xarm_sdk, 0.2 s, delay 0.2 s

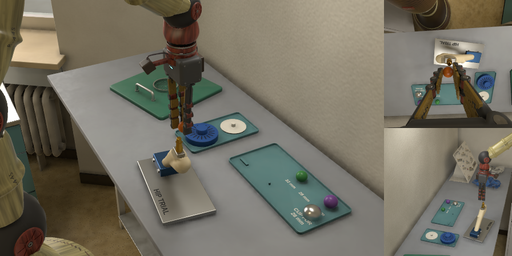R 456 223 1139, 1 -1 -100, -3 100 -1, 25. Base. Camera 53 -625 1759, 37 74 -56, 89 -45 0
arm.set_servo_cartesian([456.1, 222.8, 1139.3, -179.7, 0.4, -178.4])
arm.set_gripper_position(160)
base.move(0.0, 0.0, 0.0)

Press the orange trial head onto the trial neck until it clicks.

arm.set_servo_cartesian([452.3, 225.9, 1138.1, -179.9, 0.0, -178.5])
arm.set_gripper_position(3)
